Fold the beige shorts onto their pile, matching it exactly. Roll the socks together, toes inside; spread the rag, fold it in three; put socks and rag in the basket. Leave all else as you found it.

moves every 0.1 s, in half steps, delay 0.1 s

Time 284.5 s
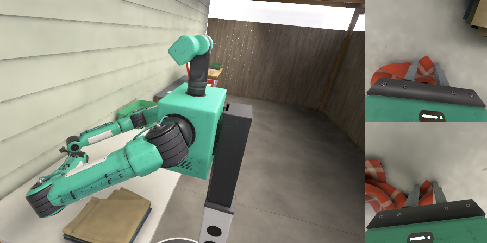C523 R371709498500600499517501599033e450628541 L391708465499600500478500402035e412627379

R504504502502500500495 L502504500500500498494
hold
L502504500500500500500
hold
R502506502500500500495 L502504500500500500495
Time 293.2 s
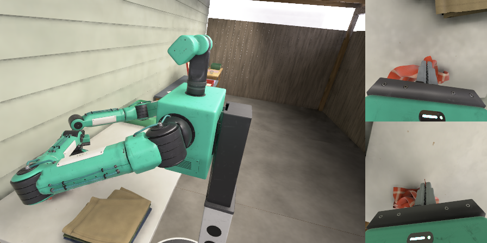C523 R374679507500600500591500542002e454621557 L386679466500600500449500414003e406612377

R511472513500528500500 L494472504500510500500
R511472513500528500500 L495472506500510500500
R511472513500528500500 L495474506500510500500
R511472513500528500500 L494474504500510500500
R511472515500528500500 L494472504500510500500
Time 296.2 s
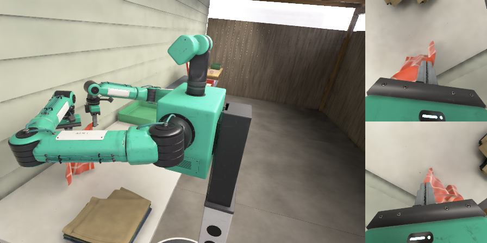C523 R389638526500600500550500413002e463601581 L377638479500600499414500449003e400590390

hold
hold
hold
R502496498 L504500498
hold
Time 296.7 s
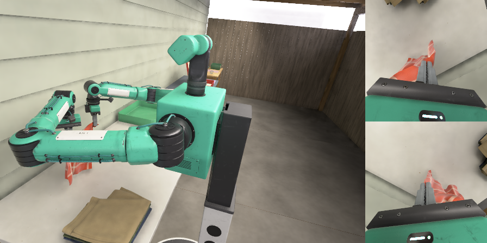C523 R389638526500600500550500413002e463601581 L377638479500600499414500449003e400590390

L502498496
hold
hold
hold
hold
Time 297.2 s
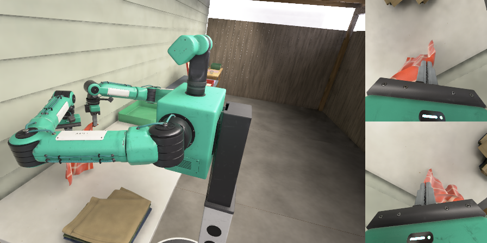C523 R389637526500600500550500414002e463601580 L377638478500600499414500449003e400590389

hold
hold
hold
hold
hold
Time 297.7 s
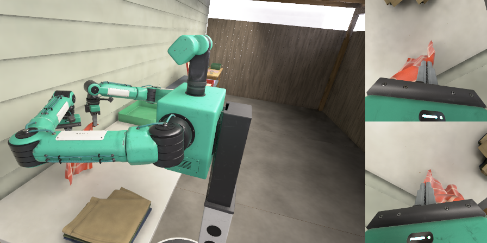C523 R389637526500600500550500414002e463601580 L377638478500600499414500449003e400590389

hold
hold
hold
hold
hold
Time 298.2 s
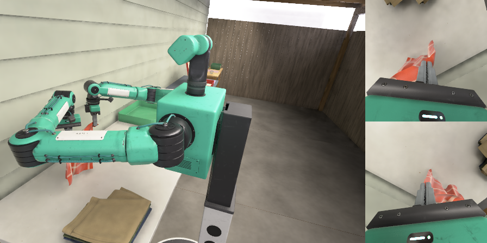C523 R389637526500600500550500414002e463601580 L377638478500600499414500449003e400590389

hold
hold
hold
hold
hold
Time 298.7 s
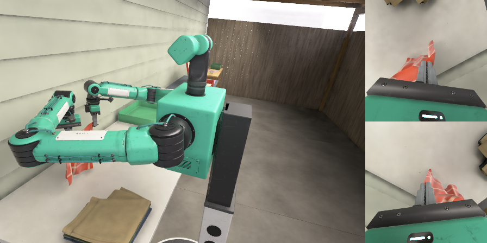C523 R389637526500600500550500414002e463601580 L377638478500600499414500449003e400590389

hold
hold
hold
hold
hold
hold
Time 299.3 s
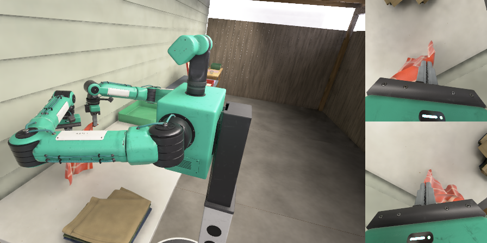C523 R389637526500600500550500414002e463601580 L377638478500600499414500449003e400590389

hold
hold
hold
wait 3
R504498500
R504494504 L502494496
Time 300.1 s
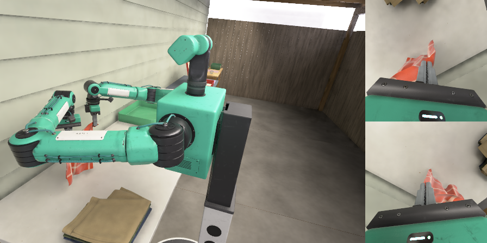C523 R389637526500600500550500414002e463601581 L377638478500600499414500449003e400590389

R505492508 L502492494
R505492510 L502492494
R505492510 L502492494
R505492510 L500492494
R505492510 L500492494
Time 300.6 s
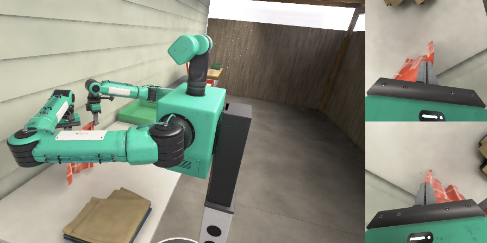C523 R390636529500600500550500414002e465600582 L376636477500600499414500449003e400590388

R507492509 L502492494
R507492509 L502492494
R505492510e502486506 L501492492
R505492508e503478508 L499492492
R502500496e496506494 L502500500
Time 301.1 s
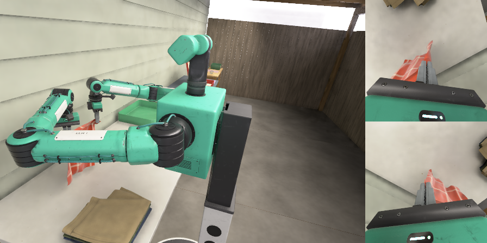C523 R391635531500600500550500414002e466598584 L376634476500600500414500449003e400589387

Re493518489
hold
R502496500
hold
hold
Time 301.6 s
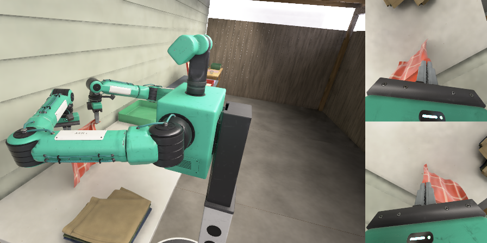C523 R391635531500600500550500414002e466600583 L376635477500600500414500449003e400589388

hold
hold
hold
B500495500
L502498496 B500486501
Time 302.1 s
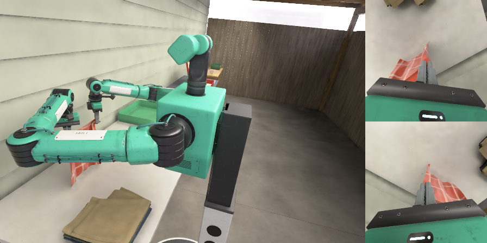C523 R391635531500600501550500414002e466600584 L376635477501600500414500449003e400589388

B499476501
B499467501
B499458501
L504498504 B499450502
B498442502
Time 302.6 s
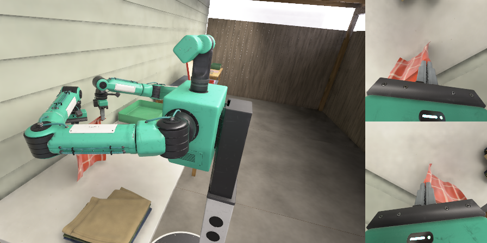C523 R396635548500600501551500414002e471600601 L382635494501600500414500449003e406589405

B498437503
B499433503
B499431502
B498430502
B498429502
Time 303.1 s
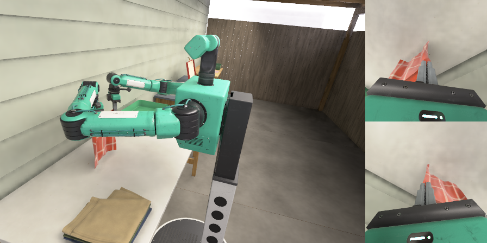C523 R405635580500600500551500414002e480600634 L392635526501600500415500448003e417589438

B498431503
B498434502
B499438502
B499444502
B499451502
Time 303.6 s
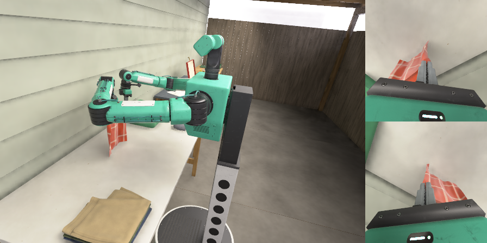C523 R414635612500600500552500415002e488600666 L401635558500600500415500447003e427589469

B499460501
B499468501
B499478501
B500488501
hold
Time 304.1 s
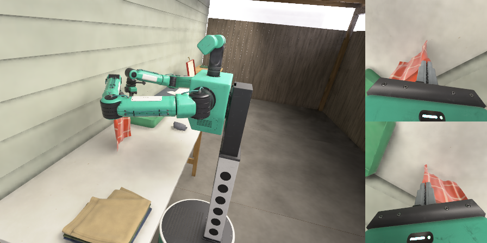C523 R418635626500600500553500415002e491600680 L405635572500600499415500447003e431589482

hold
hold
hold
hold
hold
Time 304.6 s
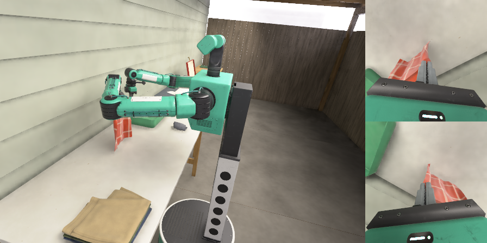C523 R418635625500600500553500415002e491600680 L405635571500600500415500447003e431589483

hold
hold
L502498498
hold
hold
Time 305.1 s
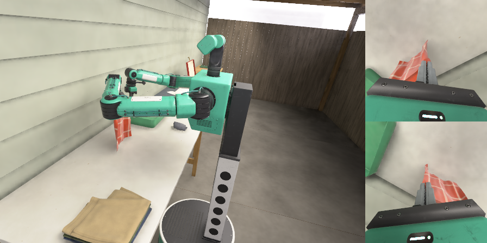C523 R418635625500600500553500415002e491600680 L405635571501600500415500447003e431589483

hold
R478496504 L476496502
R450494508 L449494508500502502500
R427494514500502500500 L425494514
R415496517 L411496517
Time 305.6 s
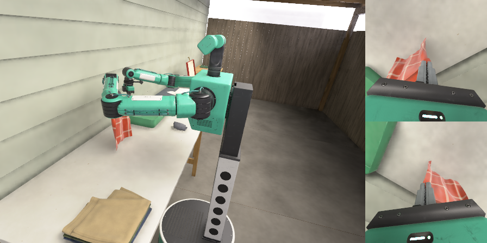C523 R409634627501600500552500415002e487598676 L396634573500600500415500447003e431588488

R413498519500502502500 L411498517500502500500
R427504516 L425502514
R478518502500502502500 L476518502500502502500
R533534487 L529534488e502520476
R574544478 L570544476500502502500e502528446
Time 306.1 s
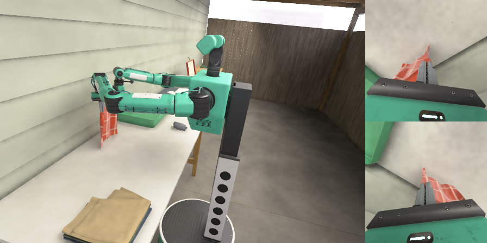C523 R398639629501600500551500414002e482598669 L384639575501600500414500449003e431589495

R590544473500502502500e544536543 L588542471e503530440
R592544472 L592542472e506534445
R588542475 L588542475e508532451
R584546477 L582546477e509532459
R581546479 L580548477e509532465
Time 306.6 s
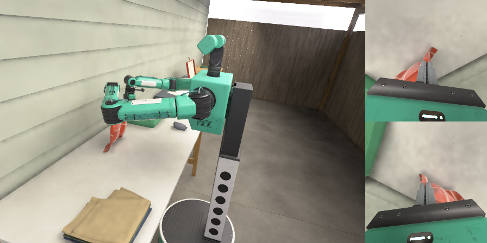C523 R420651623499600500550500413002e494608680 L406650569499600500414499449003e432597480

R577548480 L577548480e510532471
R575550480 L575550480
R573554480 L573554480
R567554482 L569554482
R565556483 L565556483
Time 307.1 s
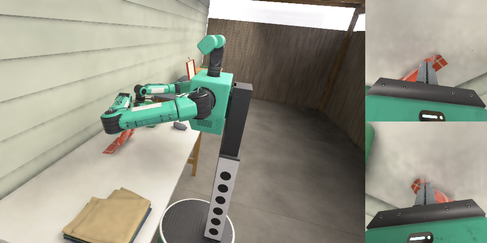C523 R438664618499600500550500413002e504616685 L424664564500600500414499449003e435605472

R563558483 L563558483
R561558485 L561556483
R559558485 L559558483
R555556485 L555556483e513528489
R553554486 L553554484
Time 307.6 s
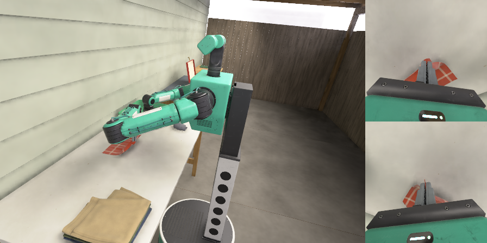C523 R453680614500600500550500413002e512624687 L439679560500600500414500449003e439614468

R551554488 L551554486
R549552486 L551554486
R545548488 L545548488
R543544488 L543546488
R541542489 L541542489
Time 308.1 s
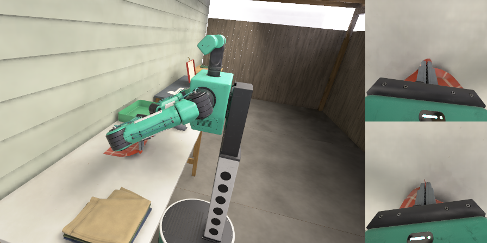C523 R466694611500600500550500413002e519630687 L452693557500600500414500449002e443622467

R539538489e514514499 L539538489
R537534491 L537534489
R535530491 L533530489
R531526491 L531526489
R529522492 L529524492e506510498
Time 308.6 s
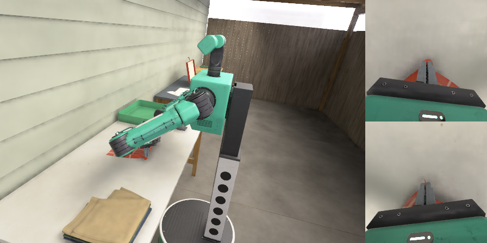C523 R475703608500600500550500413002e524634687 L461702555500600500414500449002e447628466

R528518494 L528518494
R524514494 L524514494
R518510495 L520510494
R516506495 L516506495
R510502497
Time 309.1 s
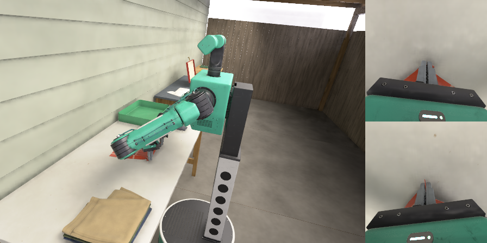C523 R480707607500600500550500413002e526636687 L466706553500600500414500449003e448631465

L504500498
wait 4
R502500500 L502500498
hold
R502502500 L502502498
R502502500500500500507 L502502498502500500507
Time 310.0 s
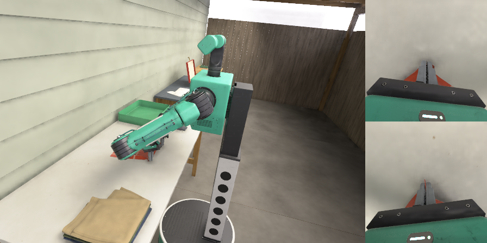C523 R480707607500600500550500413002e527636687 L466707553500600500414500449002e448631465

R504500500 L504502496
R506498502500500500508 L503498494500500500512
R508498503 L505498492
R510498503500500500507 L505498492500500500507
R510498503 L507498491
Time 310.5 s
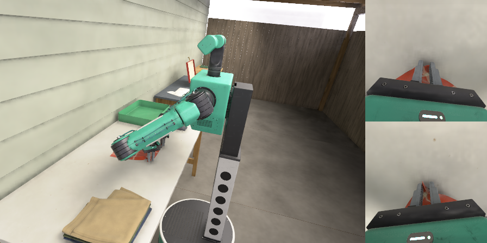C523 R482707608500600500550500413023e528636687 L467707552500600500414500449023e449631464

R508500503500500500507 L505498494500500500507
R508502503 L505500494
R508502503500500500507 L505502492500500500507
R508502503 L505502492
R508500503500500500507 L505502492500500500507
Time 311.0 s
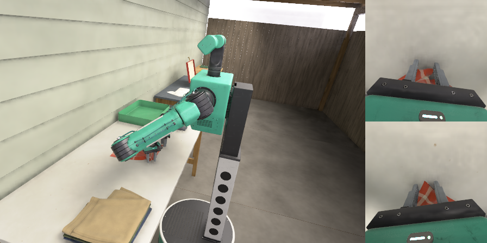C523 R483708609500600500550500413037e530635688 L468707550500600500414500449037e449631462

R508500503 L505502492
R508500501 L505500494
R506500502 L506500496
hold
hold
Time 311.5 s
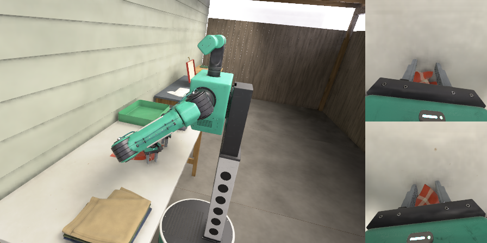C523 R485708610500600500550500413044e531635689 L469708549500600500414500449044e450631461

hold
R502492498502496500500 L500492498500504500500
R502486498502494500500 L502486498500506500500
R502480500500492500500 L502480498500506500500
R502476500500490500497 L502476498500508500500
R502470500500488500500 L500470500500510502500
